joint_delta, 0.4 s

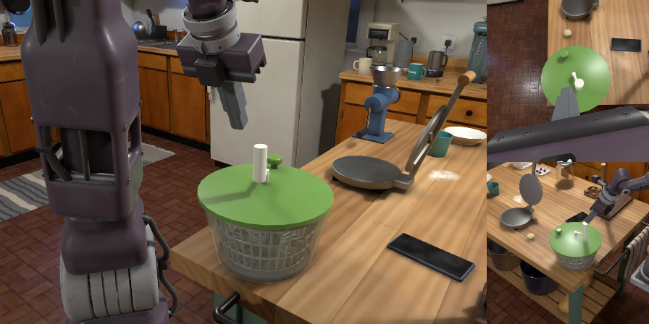R joints -52 -15 -16 123 -22 48 37, 416 80 289, 46 8 -88, 17 -98 0, 0. Camera -73 -291 472, 74 55 -39, 60 -80 2

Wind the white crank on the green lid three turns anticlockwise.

R504431563486501597530540
